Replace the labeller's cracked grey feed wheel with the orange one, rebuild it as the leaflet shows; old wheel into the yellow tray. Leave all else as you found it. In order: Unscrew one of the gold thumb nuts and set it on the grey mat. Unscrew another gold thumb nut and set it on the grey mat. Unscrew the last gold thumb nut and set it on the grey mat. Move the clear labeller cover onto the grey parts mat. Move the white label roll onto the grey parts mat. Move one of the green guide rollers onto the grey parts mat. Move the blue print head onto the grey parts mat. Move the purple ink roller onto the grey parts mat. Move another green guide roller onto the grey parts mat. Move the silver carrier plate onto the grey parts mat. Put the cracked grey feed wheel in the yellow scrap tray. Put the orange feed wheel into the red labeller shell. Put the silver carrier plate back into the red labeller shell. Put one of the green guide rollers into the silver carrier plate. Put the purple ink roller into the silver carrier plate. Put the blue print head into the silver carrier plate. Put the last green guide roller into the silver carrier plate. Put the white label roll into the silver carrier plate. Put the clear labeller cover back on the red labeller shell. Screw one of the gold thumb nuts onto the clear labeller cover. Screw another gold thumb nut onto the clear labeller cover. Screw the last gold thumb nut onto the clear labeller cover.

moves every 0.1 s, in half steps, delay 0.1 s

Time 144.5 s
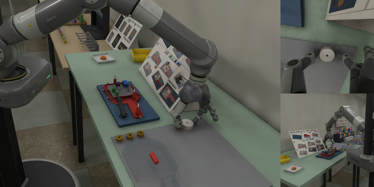C531 R558640443500600500588500547054t500460676i530618663m500538678r470620661e468532454

R500474500r500504496
R500470500i500504497r500502498
R499474498r500502498
R499484498r500505496
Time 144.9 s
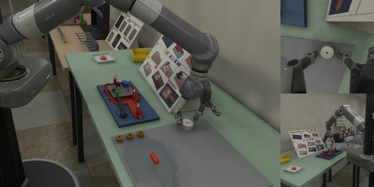C531 R558634442500600500588500547055t500460676i530624657m500538678r470621660e466530455

hold
Rr500502498
hold
R500496500t500504500m500496500
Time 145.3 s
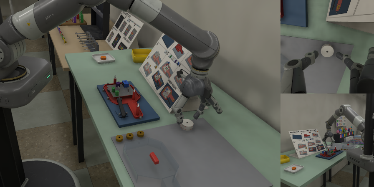C531 R558633442500600500588500547055t500460676i530624657m500538678r470625657e466529455

R500476500t500512500m500488500
R500454500
R491438497t500512500m500488500
R478438493t500502500m500498500
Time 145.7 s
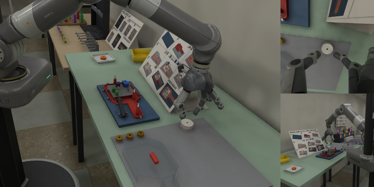C531 R557624442500600500588500548033t500470676i530624657m500527678r470625657e463526455

R456456481t500505499i500497503m500493498r500496503
R435480471t500501500i500500499m500500501r500500499
R409492464t500504499i500499501m500494499r500499501
R389496465t500502501i500501499m500499501r500503498
